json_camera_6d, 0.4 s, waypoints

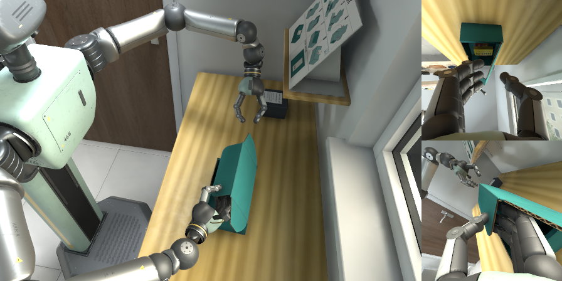R 32 160 940, 43 -56 70, 62 75 22, 0, tips 0 -13 143, 23 8 147, 0 2 145, -23 -2 142. L 140 -80 1092, -6 99 9, 98 7 -18, 30, tips 0 24 145, 23 -22 146, 0 -23 146, -23 -23 146. Base. Camera 1810, 1 -65 -76
{"right": {"position": [0.032, 0.160, 0.940], "rotation": [0.655, -0.342, -0.674, 0.621, 0.752, 0.222], "gripper": 0.000, "thumb": [0.000, -0.013, 0.143], "index": [0.023, 0.008, 0.147], "middle": [0.000, 0.002, 0.145], "ring": [-0.023, -0.002, 0.142]}, "left": {"position": [0.140, -0.080, 1.092], "rotation": [0.189, -0.076, 0.979, 0.980, 0.074, -0.184], "gripper": 0.030, "thumb": [0.000, 0.024, 0.145], "index": [0.023, -0.022, 0.146], "middle": [0.000, -0.023, 0.146], "ring": [-0.023, -0.023, 0.146]}, "base": [0.000, 0.000, 0.000]}

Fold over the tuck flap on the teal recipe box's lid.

{"right": {"position": [0.036, 0.164, 0.943], "rotation": [0.564, -0.411, -0.716, 0.681, 0.722, 0.122], "gripper": 0.000, "thumb": [0.000, 0.007, 0.134], "index": [0.023, -0.005, 0.140], "middle": [0.000, -0.011, 0.139], "ring": [-0.023, -0.008, 0.138]}, "left": {"position": [0.139, -0.079, 1.092], "rotation": [0.195, -0.079, 0.978, 0.979, 0.077, -0.189], "gripper": 0.031, "thumb": [0.000, 0.025, 0.145], "index": [0.023, -0.022, 0.146], "middle": [0.000, -0.023, 0.147], "ring": [-0.023, -0.023, 0.146]}, "base": [0.000, 0.000, 0.000]}
